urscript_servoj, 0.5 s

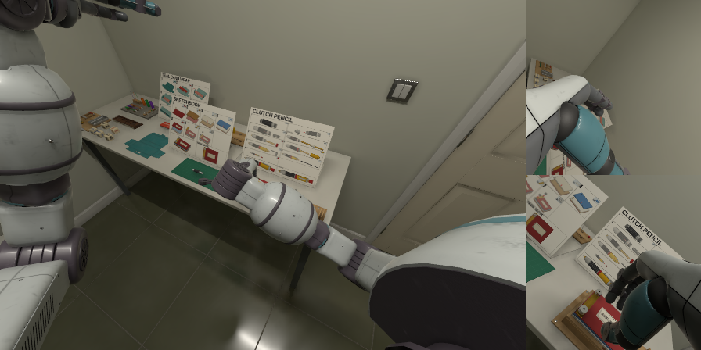R joints 27 22 -35 121 -17 -108 60, 594 -171 173, 13 -16 -98, 81 -56 20, 30, tips 21 32 153, 34 83 154, 9 83 155. L joints 63 13 -18 118 26 -89 98, 717 18 692, 47 -83 -30, -86 -51 4, 119, tips 21 14 152, 30 -130 154, 6 -130 154. Torso joints 567. Base. Head -22 46. Camera 103 -30 749, 64 -26 -72, -38 -93 0
servoj([0.4747, 0.3897, -0.6129, 2.1125, -0.3029, -1.8861, 1.0508]) # right
rq_move(190) # right
set_thumb([0.021, 0.032, 0.153]) # right
set_index([0.034, 0.083, 0.154]) # right
set_middle([0.009, 0.083, 0.155]) # right
servoj([1.0971, 0.2343, -0.3163, 2.0645, 0.4533, -1.5555, 1.7179]) # left
rq_move(0) # left
set_thumb([0.021, 0.014, 0.152]) # left
set_index([0.030, -0.130, 0.154]) # left
set_middle([0.006, -0.130, 0.154]) # left
set_torso([0.567])
set_base([0.000, 0.000, 0.0000])
set_head([-0.3864, 0.8032])

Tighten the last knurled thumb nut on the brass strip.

halt
